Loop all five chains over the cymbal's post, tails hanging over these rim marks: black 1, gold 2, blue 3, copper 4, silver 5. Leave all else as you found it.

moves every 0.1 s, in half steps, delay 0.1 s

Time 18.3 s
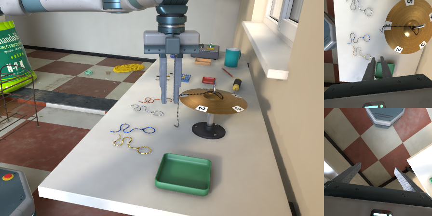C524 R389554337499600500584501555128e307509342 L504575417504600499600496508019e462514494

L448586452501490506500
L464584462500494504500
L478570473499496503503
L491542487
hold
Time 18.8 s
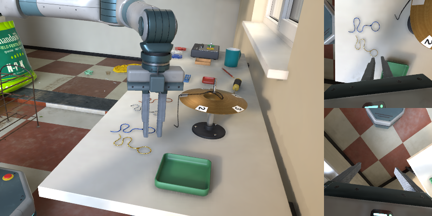C524 R389554337500600500584501555128e307509342 L495593408500600500599500515022e462523487

hold
hold
hold
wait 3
L495516513
L494536523
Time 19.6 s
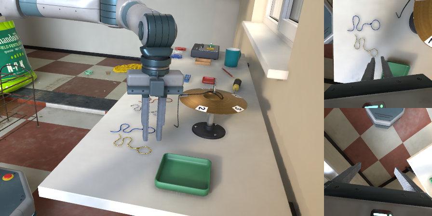C524 R389554337500600500584501555128e307509342 L495594408500600500599500515022e462524487

L494548528502498499500e502516513
L494546521
L497538512500498500500
L496530506
L496518502
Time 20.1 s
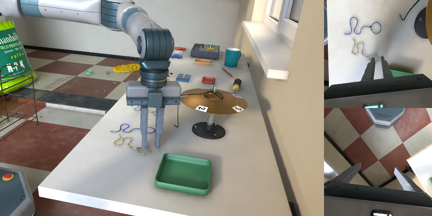C524 R389554337500600500584501555128e307509342 L495604412500600500599500516022e462527490

hold
hold
L498498501500500500478
hold
hold
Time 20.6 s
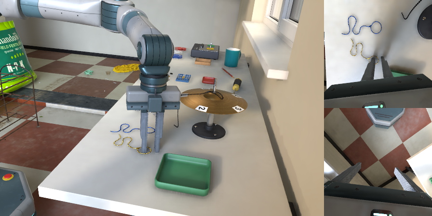C524 R389554337500600500584500555128e307509342 L495606412500600500599500516017e462528490

hold
L498492501
L500458500499496498500
L503416501499492498500
L507386501497484495500
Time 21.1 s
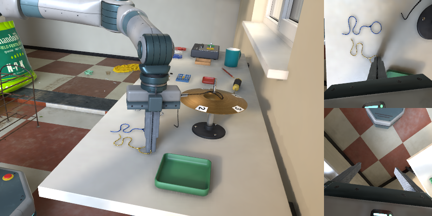C524 R389554337499600500584501555128e307509342 L495605412500600500599500516002e462527491

L510378502497476495500
L514378502495470494500e500450500
L516378501495468494500e499448494
L519380502495468494500e496448493
L518378500495468494500
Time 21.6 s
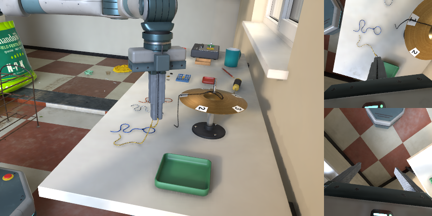C524 R389554337499600500584501555128e307509342 L498579412504600497594497534002e462517493

L516378501496468491500
L514384502496470491500
L510420502497480495500
hold
L500488500
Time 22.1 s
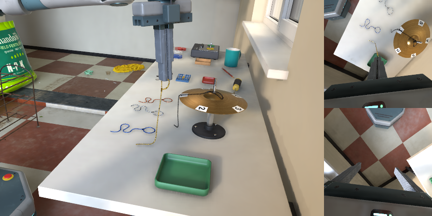C524 R389554337500600500584500555128e307509342 L502554412510599495584494554001e461507492

hold
hold
hold
hold
hold
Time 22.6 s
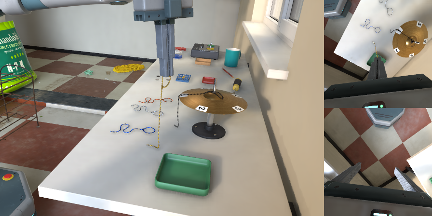C524 R389554337500600500583501555128e307509342 L502553412511599495583494555001e461507491

hold
hold
hold
hold
hold
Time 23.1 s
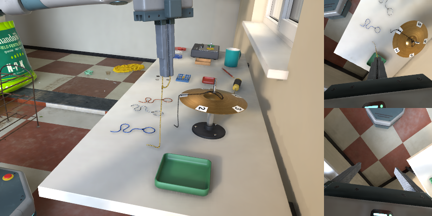C524 R389554337500600500584501555128e307509342 L502553412511599495583494555001e461507491

hold
hold
hold
hold
hold
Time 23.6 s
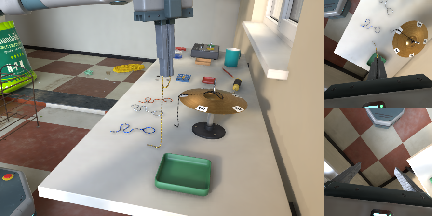C524 R389554337500600500584501555128e307509342 L502553412511599495583494555001e461507491

hold
hold
hold
hold
hold
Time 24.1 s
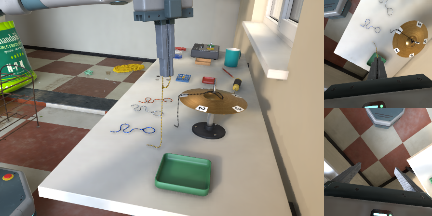C524 R389554337500600500584501555128e307509342 L502553412511599495583494555001e461507491

hold
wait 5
L501492502499498498500
L525464501496488497500
L555434502496476495500
L580426501493470495500
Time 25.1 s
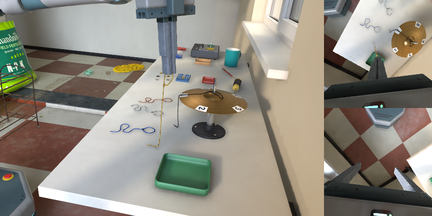C524 R389554337499600500584501555128e307509342 L505550412512599494581494558001e461506491

L593440499493468495500
L598464505495470494500e480470427
L594480514495470494500e481474429
L578492536495472494500
L556502555496474497500
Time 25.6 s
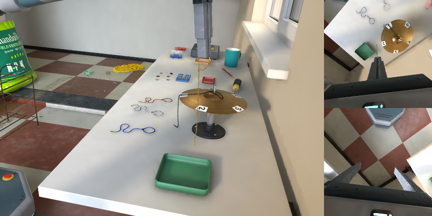C524 R389554337500600500583500555128e307509342 L525541413515599493565496576001e457499478

L535522558498476501500
L522540549499478503500
L513556540500482504500
L513562540502486504500
L518558551502492504500
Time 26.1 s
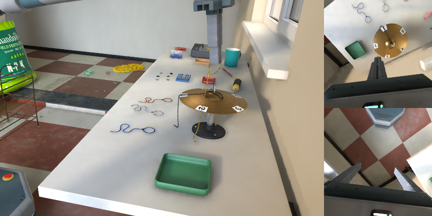C524 R389554337500600500584501555128e307509342 L533548424515599494552497586001e459502481

L525552564503496501500
L520542568504498503500
L512534565
L506524557503500505500
L506516553
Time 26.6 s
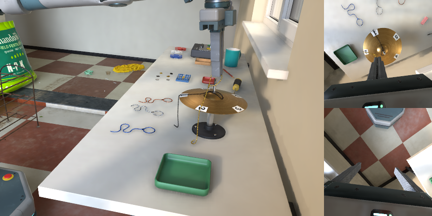C524 R389554337500600500583500555128e307509342 L538559438513599497549496587001e461508488

L509506545
L512502543
L514502533
L513508527
L512516516
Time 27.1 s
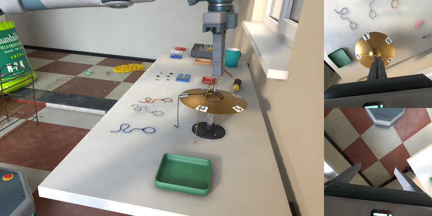C524 R389554337500600500584500555128e307509342 L541562447511599497549497587001e461509492

L509520509
L504516503
hold
hold
hold
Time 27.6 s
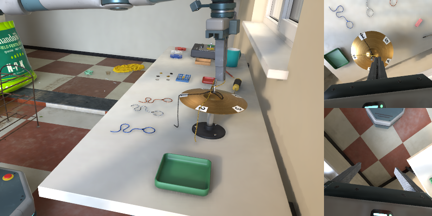C524 R389554337499600500584501555128e307509342 L543565448511599497549497587001e461511491

hold
hold
hold
hold
hold
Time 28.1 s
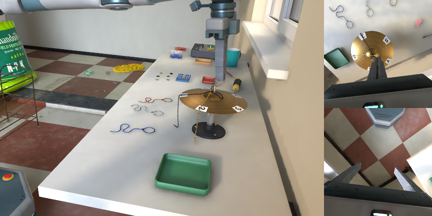C524 R389554337500600500584501555128e307509342 L543565448511599497549497587001e461511491

hold
hold
hold
hold
hold
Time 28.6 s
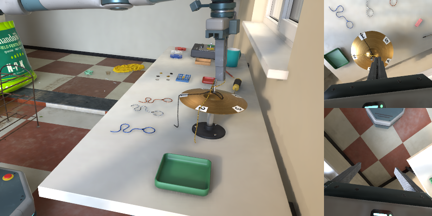C524 R389554337500600500584501555128e307509342 L543565448511599497549497587001e461511491

hold
hold
L495496503500500500512
hold
hold
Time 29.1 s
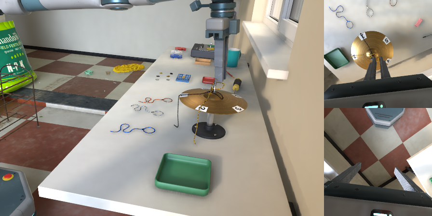C524 R389554337500600500584501555128e307509342 L543565448511599497549497587013e461511491

L494478501
L489454501
L470444497501508502500e496472506
L443456492503518501500
L416476488504528503500
